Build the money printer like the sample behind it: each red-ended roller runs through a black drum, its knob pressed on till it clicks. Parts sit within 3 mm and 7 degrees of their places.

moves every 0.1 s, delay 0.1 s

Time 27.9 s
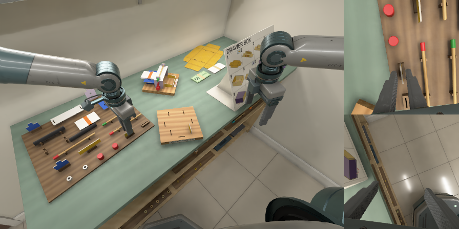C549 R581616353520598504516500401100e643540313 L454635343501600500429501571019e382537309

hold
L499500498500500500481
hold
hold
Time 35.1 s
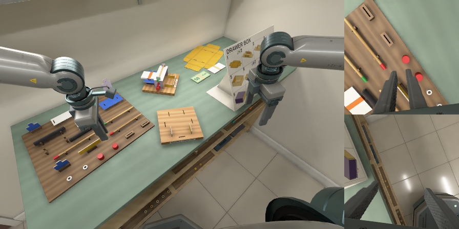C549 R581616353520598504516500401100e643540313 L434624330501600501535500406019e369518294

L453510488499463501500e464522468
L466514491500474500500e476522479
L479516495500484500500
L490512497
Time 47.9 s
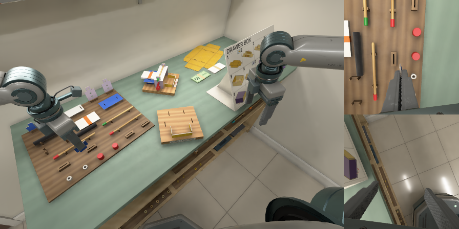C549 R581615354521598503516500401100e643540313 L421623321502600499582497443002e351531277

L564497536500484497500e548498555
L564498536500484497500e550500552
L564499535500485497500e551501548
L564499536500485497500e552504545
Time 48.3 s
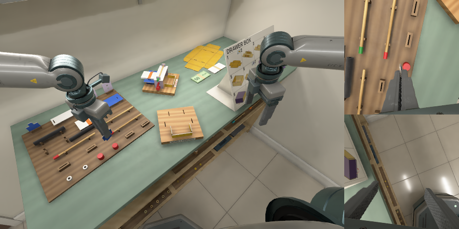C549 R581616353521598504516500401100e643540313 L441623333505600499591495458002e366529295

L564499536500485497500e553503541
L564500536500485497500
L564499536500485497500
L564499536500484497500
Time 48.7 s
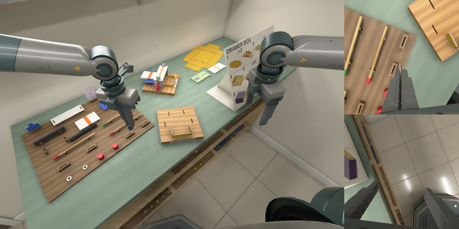C549 R581616353521598504516500401100e643540313 L462623345508600499596492474002e384530309

L563500536500484497500
L563502535501484496500
L563503536501485497500
L563504536501485497500e563511521
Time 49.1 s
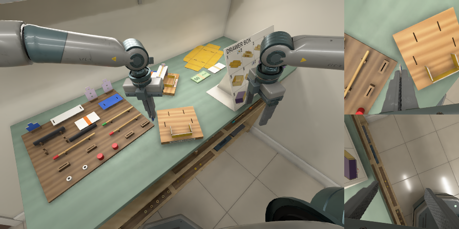C549 R581616353521598504516500401100e643540313 L482623356511599499599489491002e402532319

L562505536500485497500
L560506534500485497500
L550510529501487497500
L539515522501490498500
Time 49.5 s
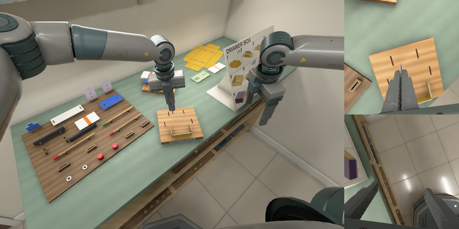C549 R581616353521598504516500401100e643540313 L502625368513599501599487508002e421536325

L524518514
L512519507501497499500
L504514502
hold
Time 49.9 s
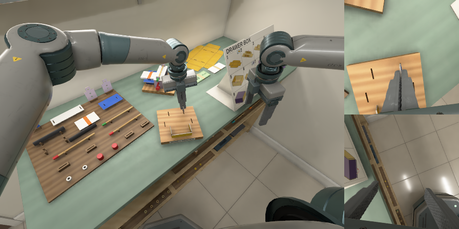C549 R581616353520598504516500401100e643540313 L512630374515599502598485516002e432542327

hold
hold
hold
L499500499
L499501499
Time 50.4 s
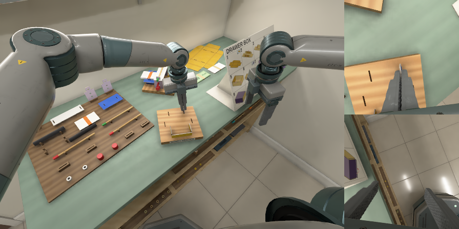C549 R581616353520598504516500401100e643540313 L513632374515599503597484517002e433543327

L499503500
L499503500
L499503499
L498502499
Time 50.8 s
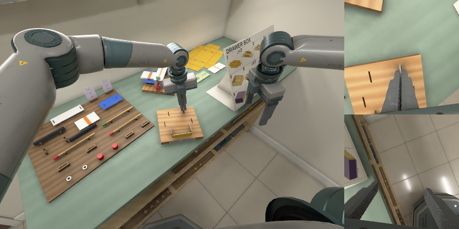C549 R581616353520598504516500401100e643540313 L512633375515599503597484517002e433544328

L497501498
L496501498499500501500
L496501498499500502500
L497502499499500506500
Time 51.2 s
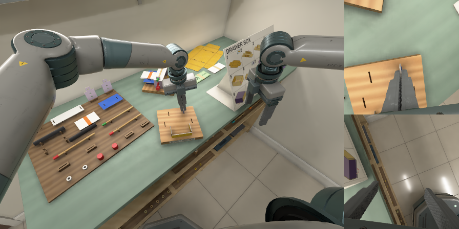C549 R581616353520598504516500401100e643540313 L512634375516599503597484517002e432544328

L499502499499500509500
L501503499499500511500
L502503499498500511500
L502504499499500509500
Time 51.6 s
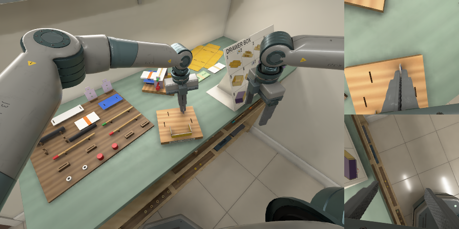C549 R581616353521598504516500401100e643540313 L512635375508600501598492517002e438544328

L501504499499500506500
L501504499
hold
hold
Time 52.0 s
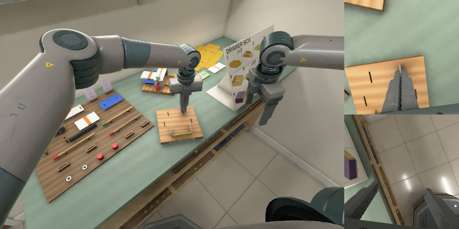C549 R581616353520598504516500401100e643540313 L512636375499600500599501517002e445544328

hold
L500500498500500499511
hold
hold
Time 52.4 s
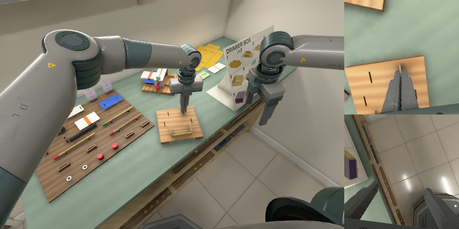C549 R581616353520598504516500401100e643540313 L513636375499600500599501517004e446545328

hold
hold
L499493499
L499486499
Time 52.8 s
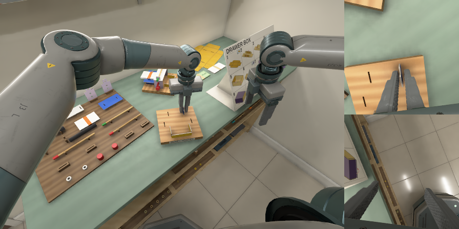C549 R581616353520598503516500401100e643540313 L513637375500600499599500517013e445545328

L496476499500501500500
L492467498
L477468496500504500500
L458476493500507500500
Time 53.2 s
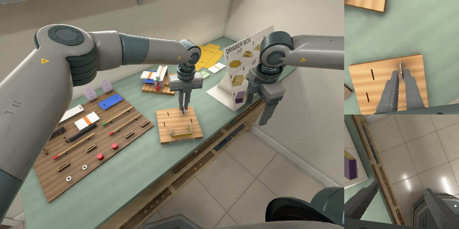C549 R581616353520598503516500401100e643540313 L512631375500600499599500517013e444541327

L441486490500510500500
L431491489500511500506
R499499499 L428493488500512500500
L427493487500512500500
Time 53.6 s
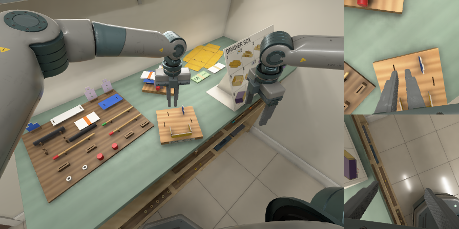C549 R581616353520598503516500401100e643540313 L497625373500600500600500508019e428535326

L427494487500512500500
L426495487500512500500e439494481
L426497487499512500500e441495478
L426498488499513501500
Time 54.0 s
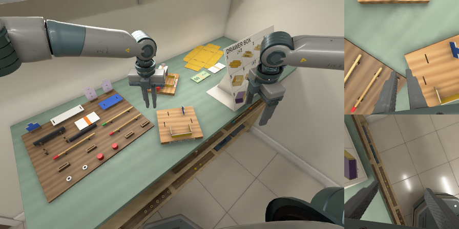C549 R581616353520598504516500401100e643540313 L474623369500600501600500494019e406532321

L426499488499513501500
L426499488500512500500
L426499487500512500500
L425499487500512500500
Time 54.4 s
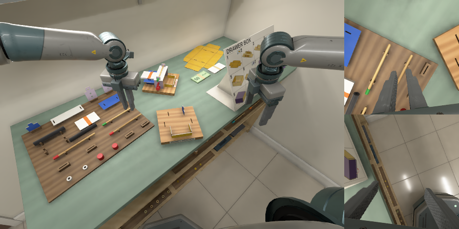C549 R581616353520598504516500401100e643540313 L450623365500600500598500480019e388531312

L426499487500512500500
L426499488500512501500e456504465
L426500488500512501500e460503465
L426500488499512501500
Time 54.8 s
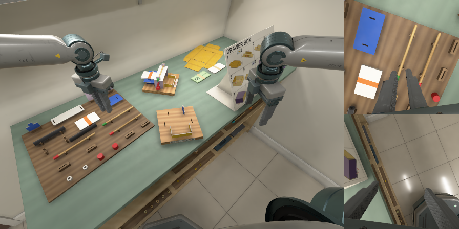C549 R581616353520598504516500401100e643540313 L427623362500600501595500467019e371533301

L426500488499513500500
L426499488500513500500
L426500488500513500500
L426501487500512500500e472506464
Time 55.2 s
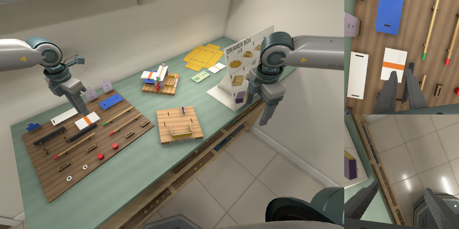C549 R582616353520598503516500401100e643540313 L404623358500600500589500454019e359534288

L426502487500512500500
L426503488500512501500
L426504488500512501500
L427505488500512501500
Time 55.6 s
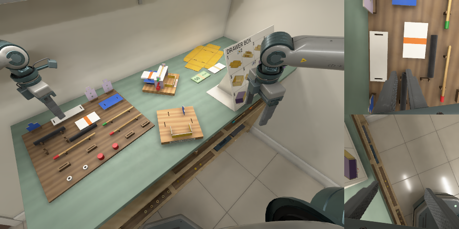C549 R582616353520598504516500401100e644540313 L380624355501600500582500443019e350537277

L430505488500512500500
L435504489500511500500
L449506491500509501500e494505489
L466510494
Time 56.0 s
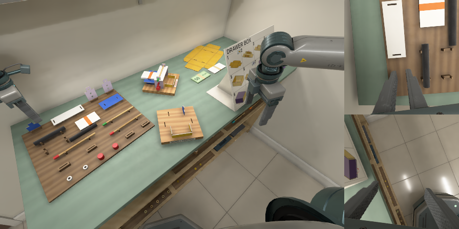C549 R582616353521598504516500401100e644540313 L358625351501600500574499433019e345540268

L482511496500503501500
hold
L498503499
hold
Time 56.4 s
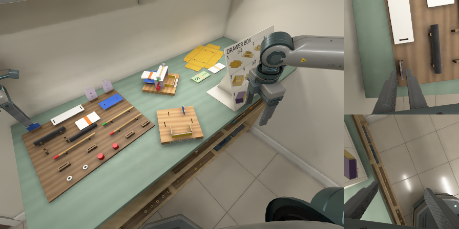C549 R582616353521598504516500401100e644540313 L349629350500600500570500429019e344542267

hold
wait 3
L502499500
hold
hold
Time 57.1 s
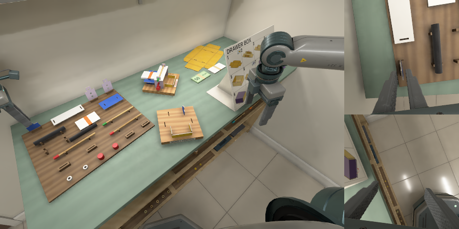C549 R582616353521598504516500401100e644540313 L349629350500600500570500429019e344542267

hold
hold
L500506499
L500514499
L501520499
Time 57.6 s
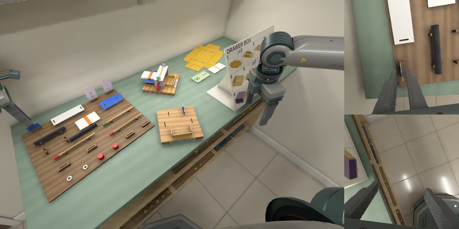C549 R582616353521598504516500401100e644540313 L349629350500600500570500429019e345542267

L501520499
L501514499501500500500
L500507499
hold
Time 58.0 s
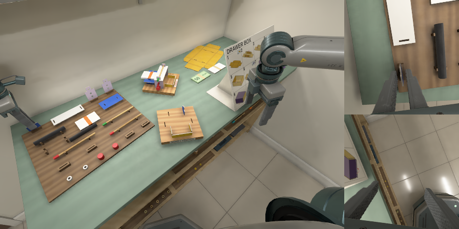C549 R582616353521598504516500401100e644540313 L350636350500600500570500429019e345545268

L500499499500500500481
hold
hold
hold
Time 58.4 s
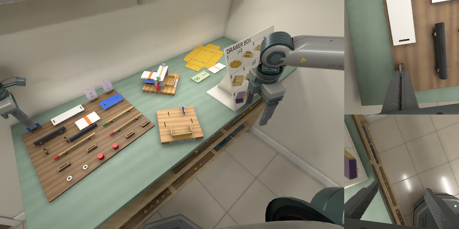C549 R582616353521598504516500401100e644540313 L350636350500600500570500429002e345545268

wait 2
L500491499
L500482499
L502473500
L507469500500499500500
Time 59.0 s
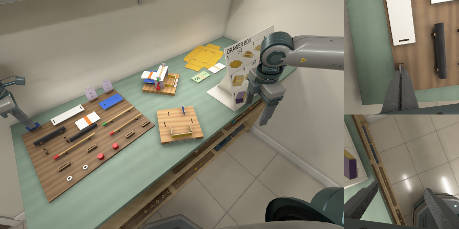C549 R582616353521598504516500401100e644540313 L350634350500600500570500429002e345544268

L521473502500496501500
L537480504500493501500
L555487507501490502500e511488519
L566491509501488502500e515487525
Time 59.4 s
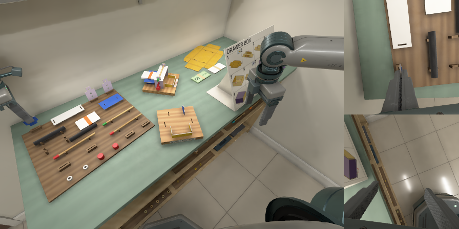C549 R582616353521598504516500401100e644540313 L355626351499600500573501431002e345540268

L572493510501487502500
L575494510501486501500
L575495510501486501500
L575495510501486502500
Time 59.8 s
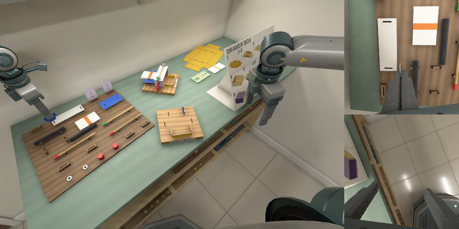C549 R582616353521598504516500401100e643540313 L376624354496600501581503442002e350536275

L575497510501486502500e533490542
L575498509501486502500e537489543
L575499509501486502500
L575499509501486502500
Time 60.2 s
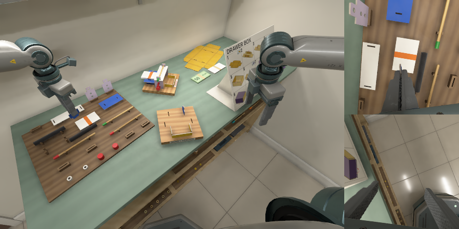C549 R582616353521598504516500401100e643540313 L400623358494600501589506455002e359533288

L575499510501486502500
L575499510501486501500
L575499510501486501500
L575499509501486501500e557496539
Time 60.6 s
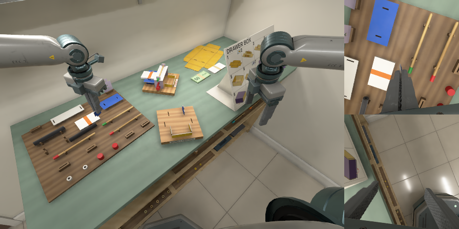C549 R581616353521598504516500401100e643540313 L424622362491600501595509470002e373531302

L575499509501486502500
L574500509501486502500
L574501510501486502500
L574502509501486502500
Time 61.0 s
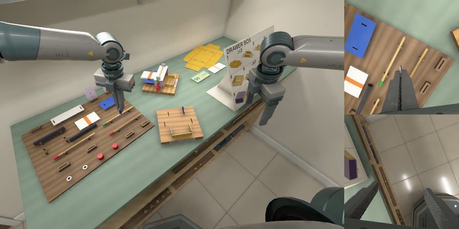C549 R581616353521598504516500401100e643540313 L447623365489599500598511485002e392530314

L574503509501486502500
L574504509502486502500
L574505509502486502500
L571506508502487502500
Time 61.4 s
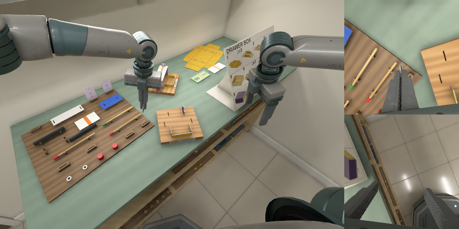C549 R581616353521598504516500401100e643540313 L471624369486599498599514501002e413532323

L561510507501489501500
L549514505501491501500
L531518503
L516519501501497500500
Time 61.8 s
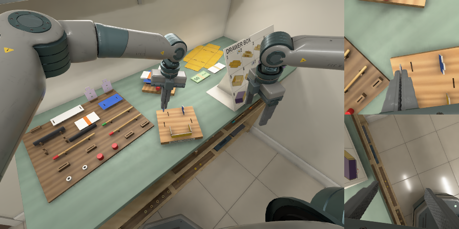C549 R581616353520598504516500401100e643540313 L491627371484599497598516514002e434536327

L505515500
hold
hold
hold
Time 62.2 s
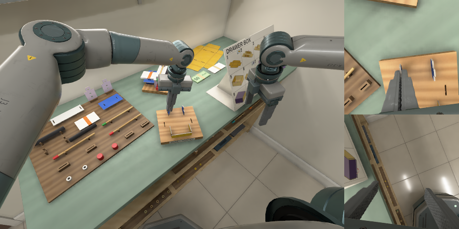C549 R581616353521598504516500401100e643540313 L496632372484599497597516516002e439540327

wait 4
L498499498
hold
hold
hold
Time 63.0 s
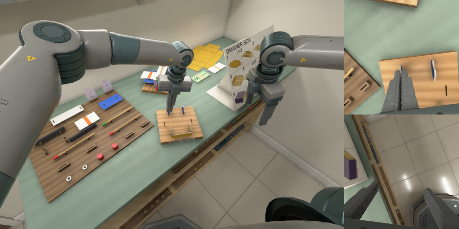C549 R581616353520598504516500401100e643540313 L495632372484599497597516516002e438540327

hold
L499500499
L498502498500499500500
L497503498
L498503498
L499502499
